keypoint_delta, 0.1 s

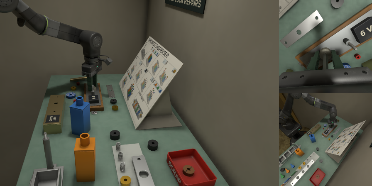R -192 456 941, 0 100 0, -28 0 -96, 32. Camera 498, 3 45 89, 100 -8 0

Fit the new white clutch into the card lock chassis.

R500501500505499514497499485
